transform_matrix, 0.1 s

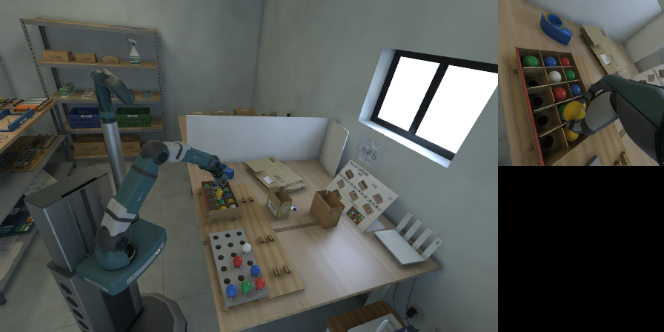R 197 579 923, -6 -17 -98, 27 95 -18, 25, tips 16 20 124, 15 74 125, 7 44 64. Base. Camera 692 -426 1761, -27 82 -51, 93 37 10
matrix: -0.962 0.268 -0.059 0.197 0.274 0.946 -0.173 0.579 0.010 -0.182 -0.983 0.923; gripper: 0.025; thumb: 0.016 0.020 0.124; index: 0.015 0.074 0.125; middle: 0.007 0.044 0.064
base: 0.000 0.000 0.000

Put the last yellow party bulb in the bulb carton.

matrix: -0.982 0.184 -0.048 0.147 0.189 0.968 -0.166 0.609 0.016 -0.172 -0.985 0.923; gripper: 0.009; thumb: 0.015 0.028 0.123; index: 0.016 0.067 0.124
